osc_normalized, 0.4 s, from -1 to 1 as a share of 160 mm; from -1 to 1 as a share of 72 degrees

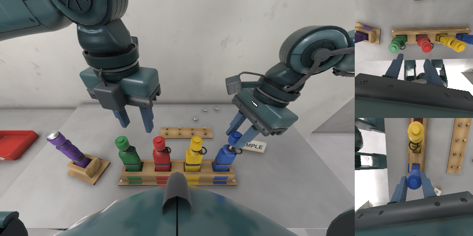R 307 -149 231, -6 24 -97, 97 26 0, 30. L 300 88 291, 1 0 -100, -25 -97 0, 48. Base. Head 0 45. Camera 111 0 498, 71 0 -71, 0 -100 0

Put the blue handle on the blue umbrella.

[0.000, 0.000, -0.034, 0.000, 0.000, 0.000, 1.00, 0.000, 0.000, 0.000, 0.000, 0.000, 0.000, 0.13, 0.000, 0.000, 0.000, 0.000, 0.000]
